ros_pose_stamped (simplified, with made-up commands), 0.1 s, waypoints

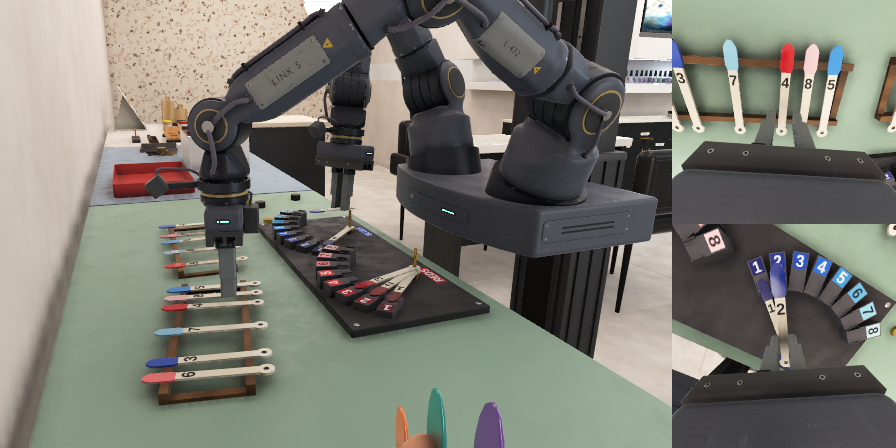R 319 -115 82, 11 7 -99, 54 -84 0, 12. L 592 143 47, 0 0 -100, -21 -98 0, 24. Base. Camera 701 833 330, -35 -90 -27, -93 36 1
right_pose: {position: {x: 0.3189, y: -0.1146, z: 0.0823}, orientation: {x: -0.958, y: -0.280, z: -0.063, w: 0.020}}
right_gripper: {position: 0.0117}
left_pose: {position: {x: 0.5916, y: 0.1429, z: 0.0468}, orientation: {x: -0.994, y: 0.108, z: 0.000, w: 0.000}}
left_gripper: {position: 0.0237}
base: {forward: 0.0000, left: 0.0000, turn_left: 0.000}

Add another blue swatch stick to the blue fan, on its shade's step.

right_pose: {position: {x: 0.3195, y: -0.1141, z: 0.0829}, orientation: {x: -0.958, y: -0.279, z: -0.063, w: 0.020}}
right_gripper: {position: 0.0000}
left_pose: {position: {x: 0.5916, y: 0.1429, z: 0.0448}, orientation: {x: -0.995, y: 0.101, z: 0.003, w: -0.001}}
base: {forward: 0.0001, left: 0.0005, turn_left: 0.000}
